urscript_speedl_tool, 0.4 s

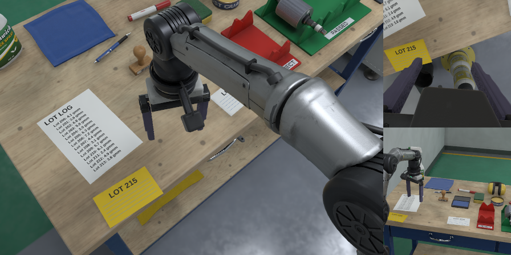R -14 541 308, 0 100 0, 97 0 24, 80. Camera 696, 3 87 50, 100 -3 0

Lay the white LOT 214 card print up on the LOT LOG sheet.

speedl(in_tool([0.115, 0.141, 0.040, 0.00, 0.00, 0.70]), a=5)
rq_move(0)
